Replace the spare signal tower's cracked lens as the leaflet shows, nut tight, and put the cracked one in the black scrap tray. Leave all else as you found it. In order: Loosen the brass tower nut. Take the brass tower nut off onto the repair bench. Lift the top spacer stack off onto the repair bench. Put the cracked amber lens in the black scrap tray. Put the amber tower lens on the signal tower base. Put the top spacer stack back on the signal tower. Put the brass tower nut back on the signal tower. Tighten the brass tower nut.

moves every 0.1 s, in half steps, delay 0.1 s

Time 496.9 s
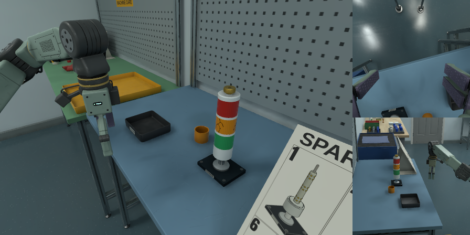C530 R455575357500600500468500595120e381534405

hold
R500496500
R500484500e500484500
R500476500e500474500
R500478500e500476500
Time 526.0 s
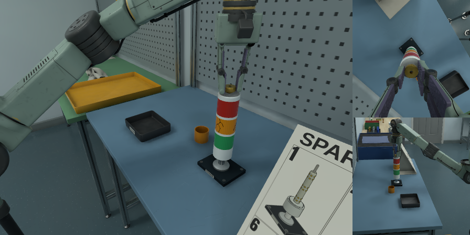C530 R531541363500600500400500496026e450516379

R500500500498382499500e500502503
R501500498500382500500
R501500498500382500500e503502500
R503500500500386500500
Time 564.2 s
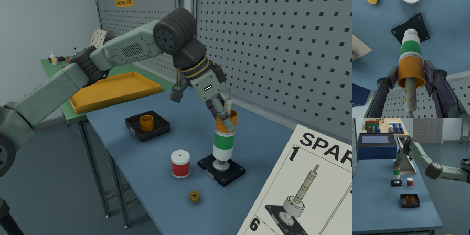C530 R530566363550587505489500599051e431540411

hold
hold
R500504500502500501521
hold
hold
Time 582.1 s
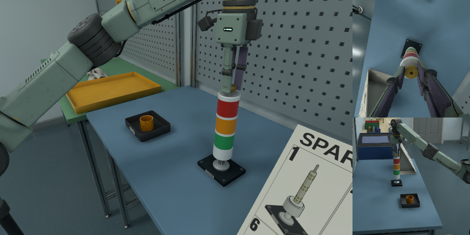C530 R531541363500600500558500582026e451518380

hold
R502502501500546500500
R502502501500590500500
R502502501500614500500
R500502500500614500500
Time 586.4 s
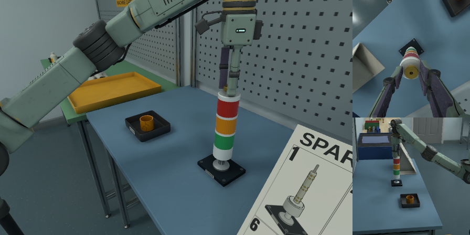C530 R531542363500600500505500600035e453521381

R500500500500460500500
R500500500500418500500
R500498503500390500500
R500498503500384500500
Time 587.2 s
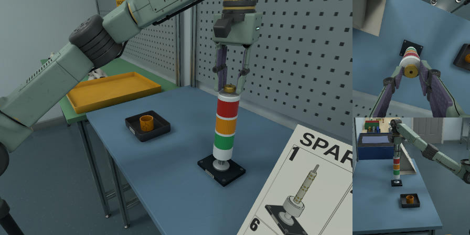C530 R531541363500600500408500540035e451518379

R500498500498384499500
R500498500500384497500e496496502
R499500502500380500500
R499502502500382500500e500502503
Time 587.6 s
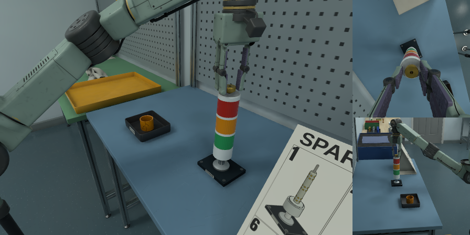C530 R531541363500600500409500459035e450516379

R500500500500384500500
R500500500500384500500e502502501
R500500500500384500500
R500502500500382500500e500502503
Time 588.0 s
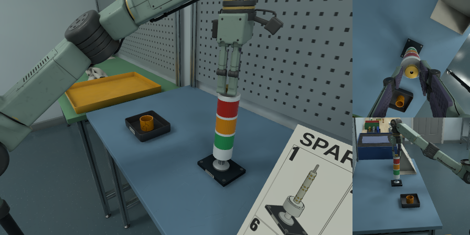C530 R531541363500600500458500409035e450516379

R500500500500384500500
R500500500500382500500e502504501
R500500500500382500500
R500500500500384500500e502504501
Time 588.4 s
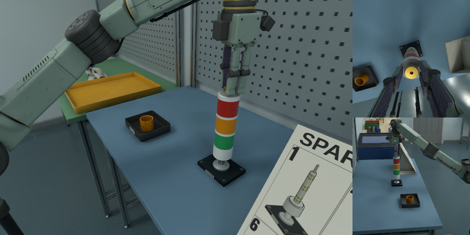C530 R531541363500600500539500408035e450516379

R500500500500384500500
R500500500500382500500e500502500
R500500500500382500500e500502500
R500500500500382500500
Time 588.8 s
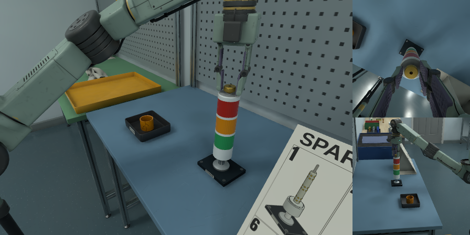C530 R531541363500600500597500477035e450517379

R500500500500382500500e499502502
R500498500500382500500
R500500500500384500500e502506501
R500500500500386500500
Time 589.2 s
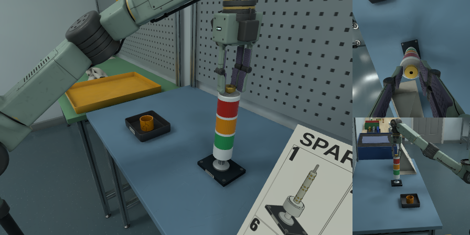C530 R531541364500600500582500557035e450516379

R500502500500420500500
R500500500500464500500
hold
R500500500500500500487
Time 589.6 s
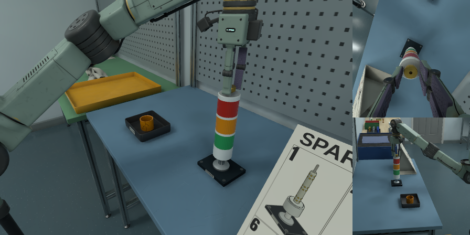C530 R531541364500600500549500587035e450516379

hold
hold
hold
hold
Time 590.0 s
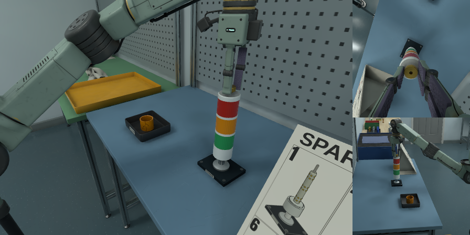C530 R531541363500600500549500587027e450516379

hold
R502500501500502500493
R502500501500536500504
R502500501500582500500
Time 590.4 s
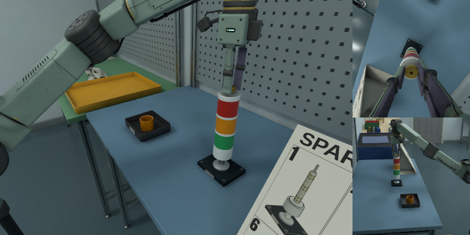C530 R531541363499600500549500587026e450516379

R502500501500610500500
R502500501500618500500
R502500501500620500500
R502500501500618500500
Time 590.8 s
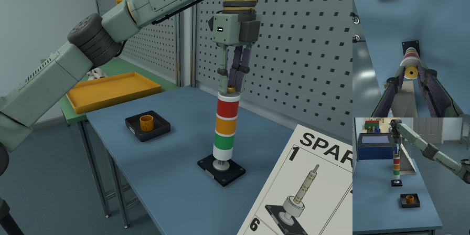C530 R531541363499600500593500537026e451518380

R502500501500620500500
R502500501500620500500
R500500500500618500500
R500500500500620500500e502504501
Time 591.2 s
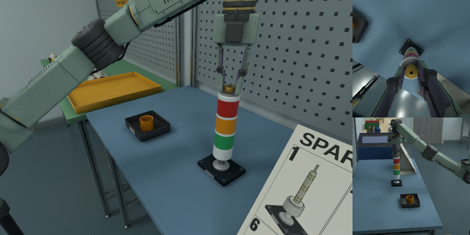C530 R531541363500600500591500458026e452520381

R500500500500618500500
R500500500500616500500e500498500
R500500500500618500500
R500500500500616500500e500498500
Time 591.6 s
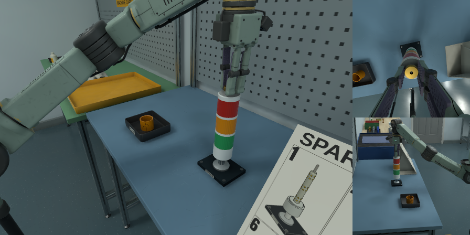C530 R531541363500600500528500404026e452521381

R500500500500620500500
R500500500500618500500e501496498
R500500500502618501500
R500500500502618501500e500498497
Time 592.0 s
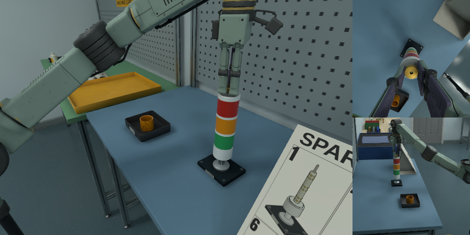C530 R531541363500600500449500414026e453521381

R499500502500618500500
R499500502500618500500e497498500
R499500502500618500500
R499500502502616501500e498498499
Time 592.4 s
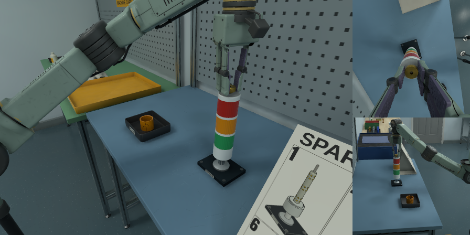C530 R531541363500600500400500491026e453521381

R499500502502618501500
R499500502500616500500e500498500
R499500502500616500500
R499498502500616500500e498496499
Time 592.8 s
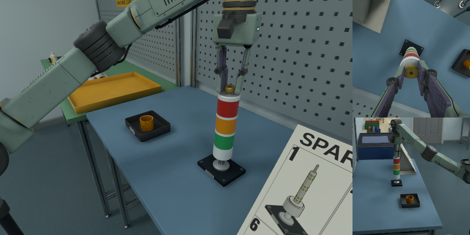C530 R531542363500600500419500559026e453521381

R500498503500620500500
R500500503501616498500e500496500
R500498503501580498500
R500498503501536498500
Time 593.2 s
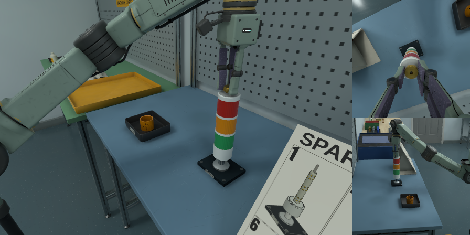C530 R531542363500600499497501600026e452521381

hold
hold
R500500500500500500500
hold
hold
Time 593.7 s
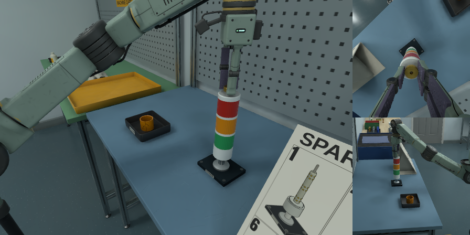C530 R531542363500600499505501600026e452521381

hold
R500500500500500500510
R500500500500500500509
hold
R500500500
R500500500500498500500
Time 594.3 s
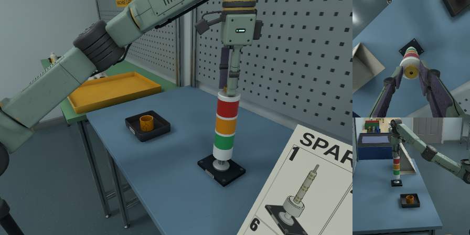C530 R531542363500600499505501600035e453521381

R500500500500468500500
R502498501500424500500
R502498501500394500500
R500500500500384500500
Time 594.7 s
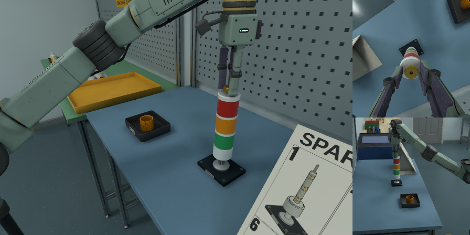C530 R531541363500600500471500596035e452520381

R500500500500384500500
R500500500500382500500
R500500500500382500500
R499500502500382500500
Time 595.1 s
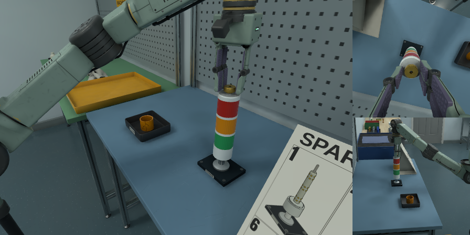C530 R531541363500600500415500553035e451518380

R500500500500382500500
R500500500500382500500e497496498
R500500500500384500500
R499500502500380500500e500502503
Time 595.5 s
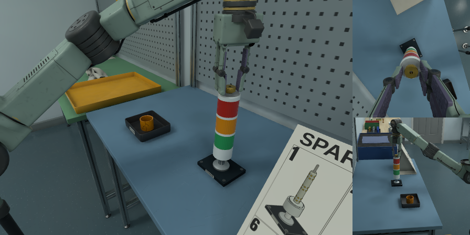C530 R531541363500600500403500474035e450517379

R500500500500384500500
R500500500498382499500e500502503
R500500500501384498500
R500500500500382500500e502504501
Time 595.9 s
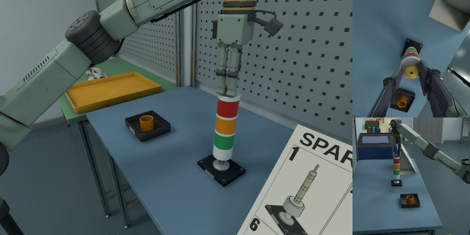C530 R531541363500600500455500411035e450516379

R500500500500382500500
R500500500500382500500e502502501
R500500500500384500500
R500500500500384500500e502502501
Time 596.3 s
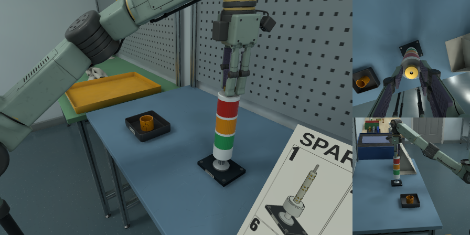C530 R531541363500600500536500407035e450516379

R500500500500382500500
R500500500500384500500e502504501
R500500500500384500500
R500500500500382500500e502504501
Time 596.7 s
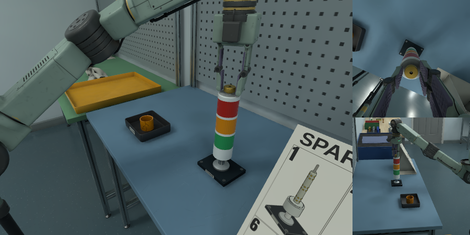C530 R531541363500600500593500463035e450516379

R500500500500380500500
R500500500500384500500e500502500
R500500500500382500500e500502500
R500500500500382500500e502504501
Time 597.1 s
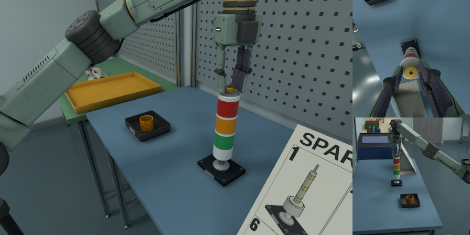C530 R531541363500600500585500552035e450517379

R500500500500412500500
R500500500500458500500
hold
R500500500500498500487
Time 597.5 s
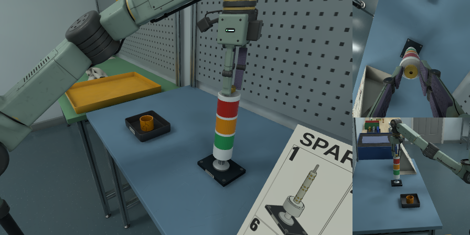C530 R531541363500600500549500587035e450516379

hold
hold
hold
hold
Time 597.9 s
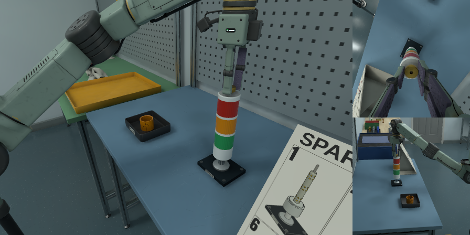C530 R531541363500600500549500587027e450516379

hold
R502500501500502500493
R502500501500530500504
R502500501500574500500
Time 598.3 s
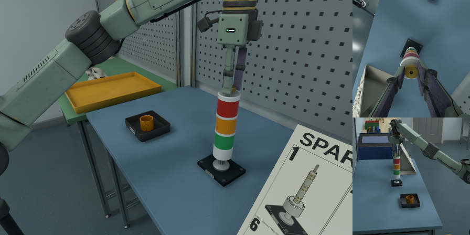C530 R531541363500600500550500586026e450516379

R502500501500604500500
R502500501500616500500
R502500501500618500500
R502500501500620500500
